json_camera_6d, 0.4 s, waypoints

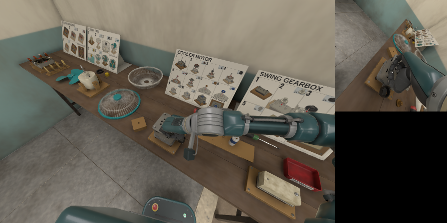R 12 107 504, -4 55 84, -89 -40 22, 0, tips 16 36 107, 20 57 108, 7 45 63, -10 43 56, -22 42 51. Base. Camera 566, 0 -65 -76
{"arm": {"position": [0.012, 0.107, 0.504], "rotation": [-0.453, 0.736, -0.502, -0.891, -0.397, 0.222], "gripper": 0.000, "thumb": [0.016, 0.036, 0.107], "index": [0.020, 0.057, 0.108], "middle": [0.007, 0.045, 0.063], "ring": [-0.010, 0.043, 0.056], "little": [-0.022, 0.042, 0.051]}, "base": [0.000, 0.000, 0.000]}

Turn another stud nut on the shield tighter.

{"arm": {"position": [0.014, 0.106, 0.507], "rotation": [-0.457, 0.735, -0.501, -0.889, -0.399, 0.226], "gripper": 0.005, "thumb": [0.014, 0.032, 0.106], "index": [0.018, 0.060, 0.108], "middle": [0.007, 0.045, 0.063], "ring": [-0.010, 0.043, 0.056], "little": [-0.022, 0.042, 0.050]}, "base": [0.000, 0.000, 0.000]}
